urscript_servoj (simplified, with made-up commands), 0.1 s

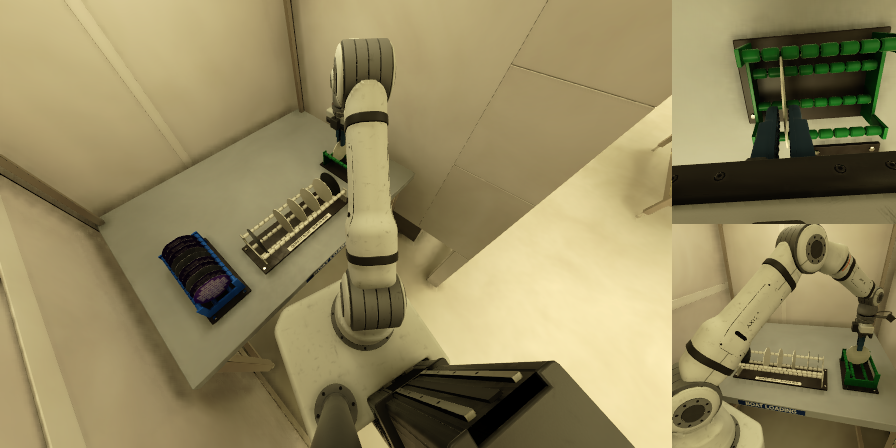R joints 23 43 78 0 59 47, 646 -251 118, 0 0 -100, -94 -34 0, 9. Torso joints 484. Camera -14 118 682, 48 -25 -84, -46 -89 0
servoj([0.4059, 0.7539, 1.3601, 0.0016, 1.0282, 0.8135])
rq_move(235)
set_torso([0.484])

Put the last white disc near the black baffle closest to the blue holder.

rq_move(255)
